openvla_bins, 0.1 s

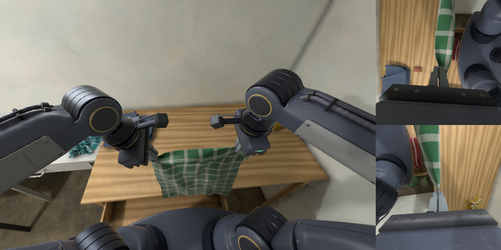R 155 67 442, 4 54 84, -10 -84 54, 2. L -100 87 426, 24 50 83, 10 84 -53, 2. Base. Head -6 49. Camera 1596, 0 -65 -76

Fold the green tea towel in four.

127 127 137 129 128 128 3 127 126 136 128 128 128 1 128 128 128 128 128
